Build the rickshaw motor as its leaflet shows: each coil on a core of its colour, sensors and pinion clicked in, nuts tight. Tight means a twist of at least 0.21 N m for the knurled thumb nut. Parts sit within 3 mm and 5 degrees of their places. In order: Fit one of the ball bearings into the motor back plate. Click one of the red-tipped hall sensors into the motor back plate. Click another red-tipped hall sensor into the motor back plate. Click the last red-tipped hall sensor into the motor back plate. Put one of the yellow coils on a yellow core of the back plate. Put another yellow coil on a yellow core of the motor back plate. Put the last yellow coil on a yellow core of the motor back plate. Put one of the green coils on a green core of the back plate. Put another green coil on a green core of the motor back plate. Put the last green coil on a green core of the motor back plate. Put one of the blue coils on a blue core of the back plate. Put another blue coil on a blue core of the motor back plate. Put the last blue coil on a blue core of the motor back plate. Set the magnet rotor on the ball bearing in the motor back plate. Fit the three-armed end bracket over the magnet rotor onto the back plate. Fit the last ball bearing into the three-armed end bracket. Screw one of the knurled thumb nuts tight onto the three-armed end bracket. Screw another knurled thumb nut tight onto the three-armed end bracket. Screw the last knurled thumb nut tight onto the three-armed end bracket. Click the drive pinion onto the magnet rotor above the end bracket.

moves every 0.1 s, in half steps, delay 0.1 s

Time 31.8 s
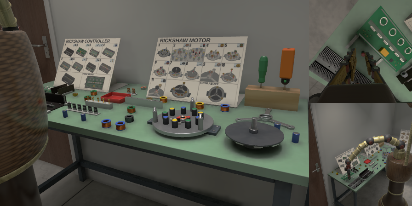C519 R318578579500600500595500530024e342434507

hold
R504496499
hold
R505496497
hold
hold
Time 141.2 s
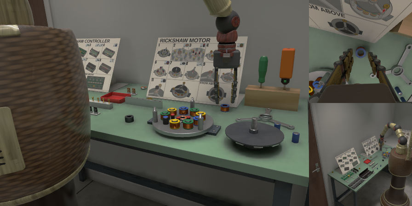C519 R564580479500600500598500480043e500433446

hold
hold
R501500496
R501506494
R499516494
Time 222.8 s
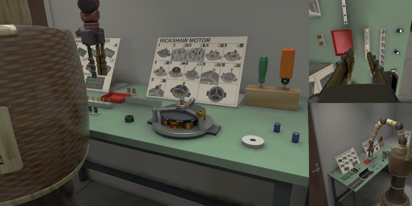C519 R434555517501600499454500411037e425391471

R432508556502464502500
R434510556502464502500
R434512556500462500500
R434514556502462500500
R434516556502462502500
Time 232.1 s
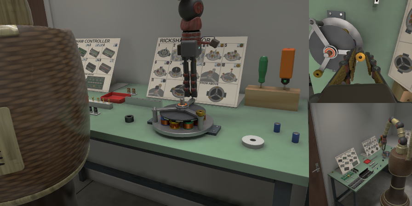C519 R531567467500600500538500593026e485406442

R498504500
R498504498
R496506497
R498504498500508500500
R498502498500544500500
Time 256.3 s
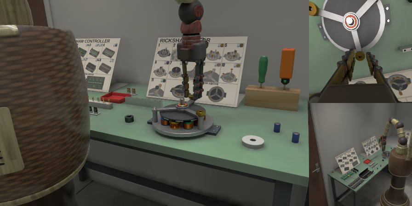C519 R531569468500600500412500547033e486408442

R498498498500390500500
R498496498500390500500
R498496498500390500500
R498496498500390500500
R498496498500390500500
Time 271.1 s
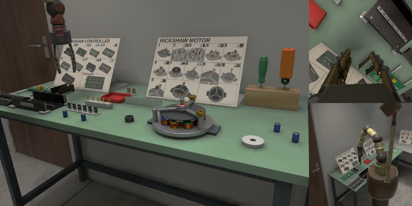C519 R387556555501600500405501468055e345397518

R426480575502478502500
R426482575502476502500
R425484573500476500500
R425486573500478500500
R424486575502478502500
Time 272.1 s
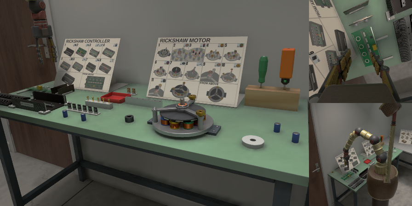C519 R346549599501600499429500430055e318396541

R444492591502478502500
R455494593502478502500
R473498599502478500500
R489500600502478500500
R509504600502480500500
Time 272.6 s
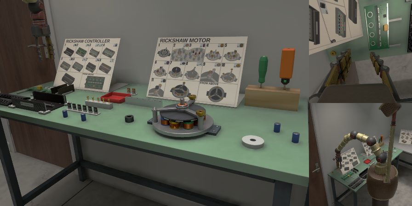C519 R336549626500600499445500416055e312406554

R524510598502484500500
R533520594502490500500
R534534586
R531556571
R523576551
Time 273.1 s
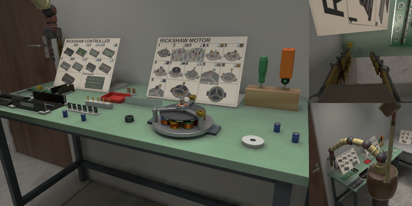C519 R344558651500600499452499412055e316432566

R511586527
R503586507
R498564498
R499540496
R501514496
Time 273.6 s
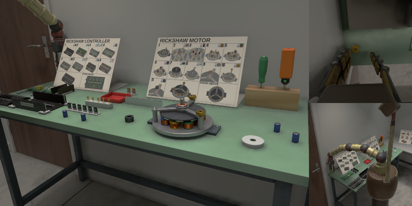C519 R346578655500600499452499412055e317451570

R499504494
hold
hold
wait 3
R497496495
hold
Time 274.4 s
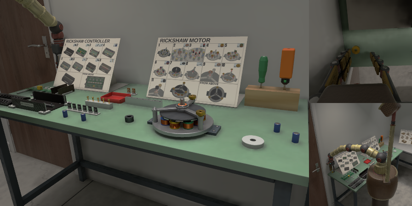C519 R346579654500600500452500412055e317451570

hold
hold
R506498499
R515504499
R513516498
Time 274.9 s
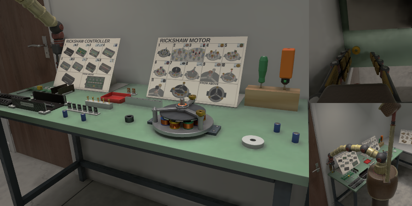C519 R347579655500600500452500412055e318452570

R504526499
R499530496
R496526497
R497514495
R499502496
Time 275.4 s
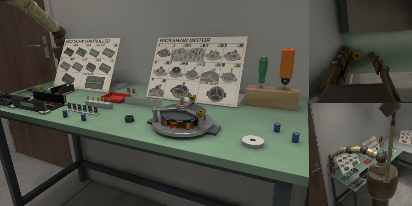C519 R348587655500600500452500412055e319460570

hold
R499494496500500500462
hold
hold
hold
hold
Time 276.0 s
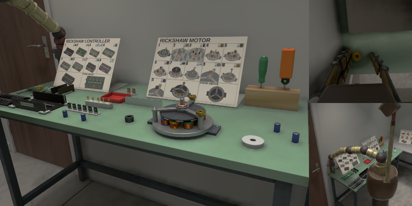C519 R348587655500600500452500412048e319461570

hold
hold
hold
hold
hold
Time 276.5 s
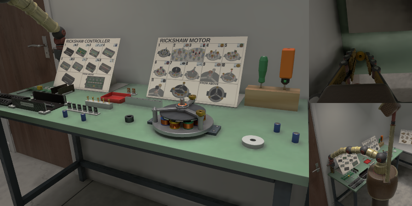C519 R348587655500600500452500412026e319461570

hold
hold
R497482495
R493464493
R486442487
R476432477
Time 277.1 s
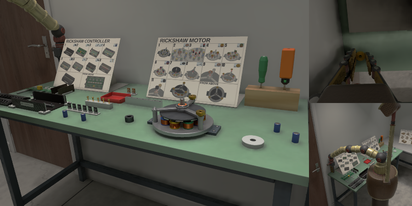C519 R347581654500600500452500412026e318453569

R464426463500494500500
R453428446500486500500
R446434432498476500500
R446442422498468502500
R449452415496464501500
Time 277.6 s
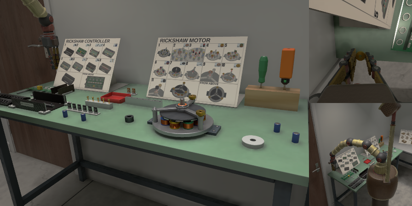C519 R337565641501600501464502407026e313429565

R454458410496462501500
R466464404498462500500
R479468398498462500500
R498474396498462502500
R518478396496462501500
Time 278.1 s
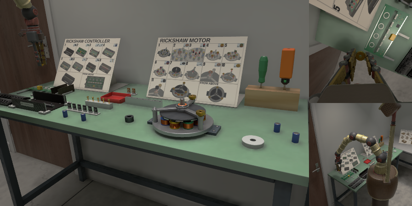C519 R328555614501600502502502400026e308403550

R534484399496462501500
R547486403498462500500
R555490407498462500500
R560492410498462500500
R562494412498462498500
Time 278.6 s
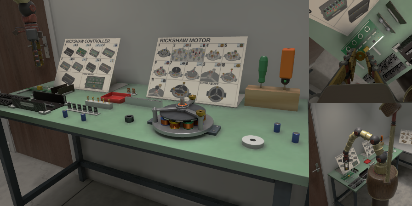C519 R340552588499600501537501407026e316393537

R565496415498462498500
R567496415498462498500
R569496418498462498500
R569498416498462498500
R569498416498462500500
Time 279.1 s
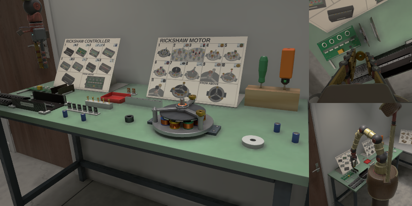C519 R358552565500600501568501426026e328390525

R571498418498462500500
R571498418498462498500
R571500416498462498500
R571500416498464498500
R571498418498464498500
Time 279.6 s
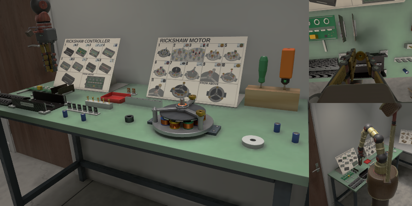C519 R375553545499600501587502452026e338390515

R569498418498462498500
R571498418498462498500
R571500416496462497500
R571500416496462497500
R571500418498462498500
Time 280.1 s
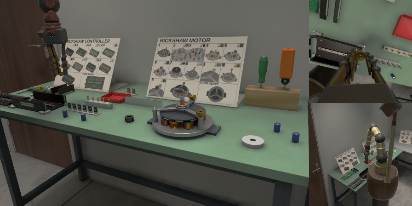C519 R396553521499600501599501488026e351392499

R571498418498462498500
R569498418498462498500
R561498428498462498500
R550498440498464500500
R533498457498470500500
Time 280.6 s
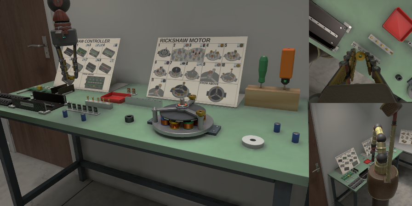C519 R411554503499600501598501521026e358394488

R521498474498476498500
R511498486498486498500
hold
hold
hold
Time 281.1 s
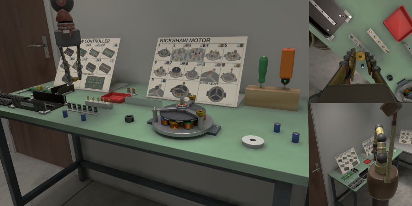C519 R416554498500600500594500535026e361396485

hold
hold
R500496500
hold
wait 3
B498497500
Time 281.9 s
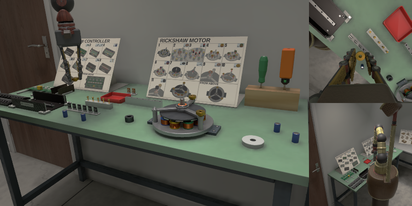C519 R416554498500600500594500535026e361396485

B495494500
B491490500
B488486500
B486483500
B484480500
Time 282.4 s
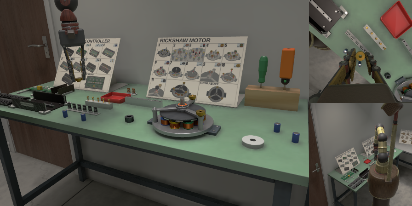C519 R422554495500600500594500535026e365396482

R496496499 B481477500
B478475500
B476473499
B475470499
B474468500
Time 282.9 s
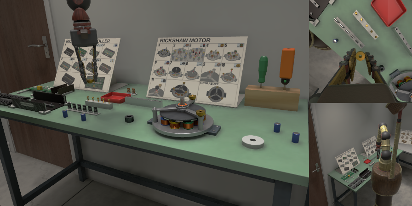C519 R438554484500600500594500534026e383396471

B472467500
B471466500
B471465500
B471465499
B471466499
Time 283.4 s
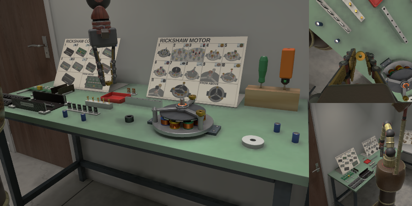C519 R459554471500600500594500534026e403396458

B472466500
B472467500
B473468500
B475470500
B477472499
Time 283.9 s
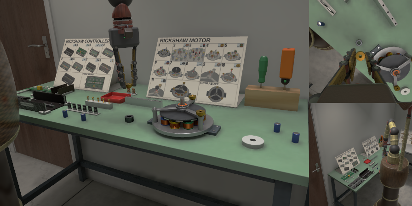C519 R476554460500600500594500534026e419396448

B478474499
B480476500
B483480500
B486483500
B488486500
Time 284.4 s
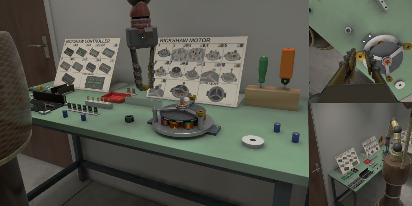C519 R492554450500600500594500534026e436396438

B491489500
B494493500
hold
hold
hold
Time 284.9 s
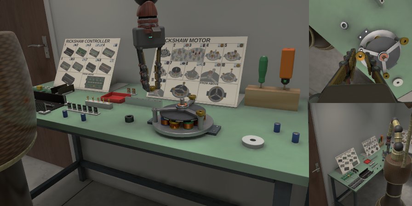C519 R495554448500600500594500534026e440395435

hold
hold
hold
hold
hold
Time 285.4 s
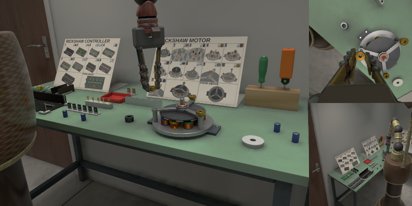C519 R495554449500600500594500534026e440396435

hold
R498484498
R498474498
R498472498
R498482498500498500500
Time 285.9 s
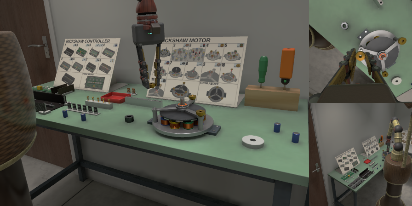C519 R495550448500600500594500534026e438393435

R501498496500492500500
R503514494500484500500
R503522493500476500500
R503520493500470498500
R501520494500466498500
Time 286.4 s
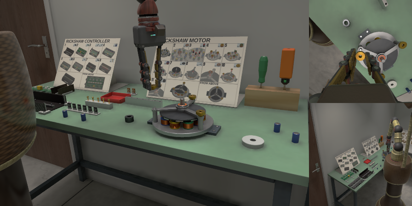C519 R496553448500600500588500547026e440395435

R499520496500464500500
R498520498500464500500
R500520498500464500500
R500520498500466498500
R498522498500468500500
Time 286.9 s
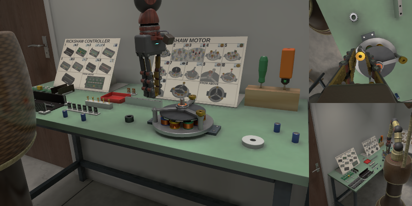C519 R497560447500600500567500574026e443400435

R496522497500478500500
R498518498500490500500
R498508498
R498500498
R498496498500500498500
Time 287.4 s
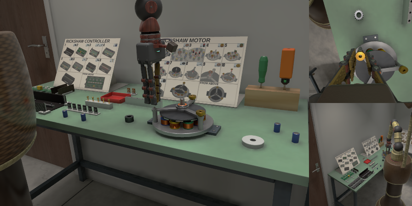C519 R497565447500600500557500582026e445404436

hold
hold
R498506498
R500516498
R498516498
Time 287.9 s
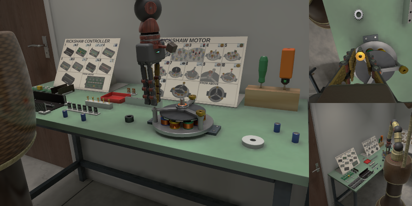C519 R497567447500600500557500582026e446406436

R498508498
R500504500
R498504500502508498500
R498506500502544498500
R498506500502584500500
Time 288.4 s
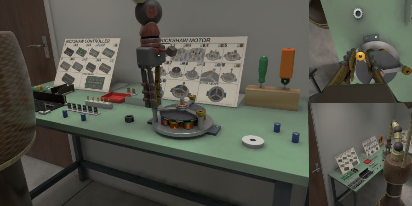C519 R497568447500600500562500579026e447407436

R498506500502604500500
R498506500502608500500
R498506500502608498500
R498504500500608498500
R498504500500608500500
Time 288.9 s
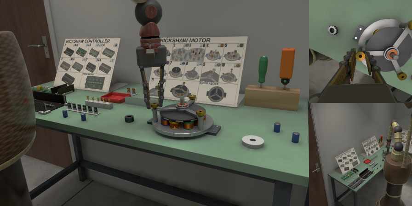C519 R497568447500600499599500485026e447407436

R500504500502608500500
R500504500502610498500
R500504500502610498500
R500504500502608498500
R500504500500608498500
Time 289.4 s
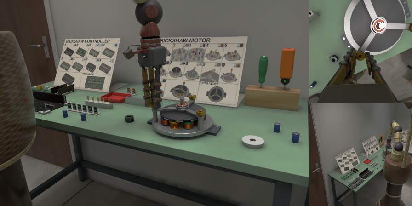C519 R496568447499600500548500412026e447407436

R500504500500608498500
R500504500502608498500
R500504500502608498500
R500504500500610498500
R500504500500610498500
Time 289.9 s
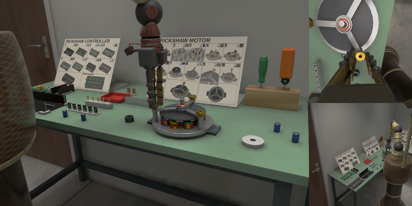C519 R496569447499600500452499412026e447407436

R500504500502608498500
R500504500502608498500
R500504500500608498500
R500504500500608498500
R500502500500608498500
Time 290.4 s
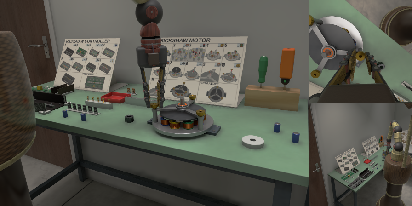C519 R496569447499600500400499493026e447407436

R500502500500610498500
R500502500500610498500
R500502500500608498500
R500502500500600498500
R500502500500564498500
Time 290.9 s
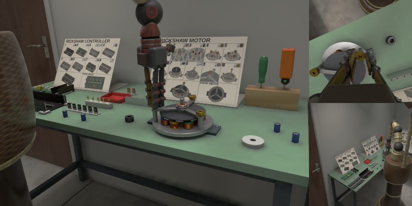C519 R497569447499600500448500585026e447407436

R500502500500524498500
hold
hold
R498502500500500498510
R498502500500500498507
hold
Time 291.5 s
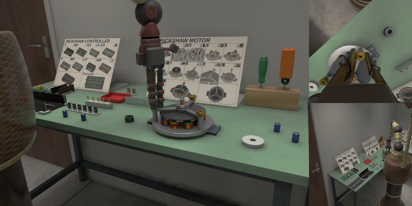C519 R496569447500600500457500590026e447407436

hold
hold
R500498498
R498494498500476500500
R498494498500432500500
